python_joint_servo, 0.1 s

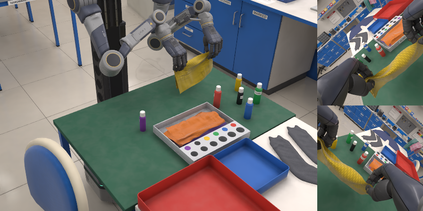R joints -6 47 -79 106 8 -103 81, 353 108 155, 3 6 -100, 99 14 4, 0, tips 16 44 122, 21 59 125, 5 58 124, -13 55 122, -28 57 109. L joints 18 -1 20 130 29 -99 -32, 352 292 156, 3 -5 -100, -99 13 -4, 0, tips 15 -42 122, 21 -55 125, 4 -54 124, -12 -50 121, -27 -52 109. Torso joints 635. Base. Camera 1478 -819 958, -66 48 -57, 58 81 0
right.servo_j([-0.100, 0.817, -1.372, 1.847, 0.145, -1.802, 1.409])
right.gripper.move(0.000)
right.move_thumb(0.016, 0.044, 0.122)
right.move_index(0.021, 0.059, 0.125)
right.move_middle(0.005, 0.058, 0.124)
right.move_ring(-0.013, 0.055, 0.122)
right.move_little(-0.028, 0.057, 0.109)
left.servo_j([0.317, -0.024, 0.347, 2.266, 0.510, -1.726, -0.563])
left.gripper.move(0.000)
left.move_thumb(0.015, -0.042, 0.122)
left.move_index(0.021, -0.055, 0.125)
left.move_middle(0.004, -0.054, 0.124)
left.move_ring(-0.012, -0.050, 0.121)
left.move_little(-0.027, -0.052, 0.109)
torso.move(0.635)
base.move(0.000, 0.000, 0.000)

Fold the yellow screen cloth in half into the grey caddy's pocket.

right.servo_j([0.042, 0.779, -1.427, 1.951, 0.121, -1.805, 1.355])
right.move_thumb(0.017, 0.049, 0.119)
right.move_index(0.021, 0.053, 0.123)
right.move_middle(0.005, 0.056, 0.123)
left.servo_j([0.243, -0.078, 0.270, 2.322, 0.443, -1.666, -0.448])
left.move_thumb(0.016, -0.050, 0.120)
left.move_index(0.021, -0.050, 0.123)
left.move_middle(0.004, -0.052, 0.124)
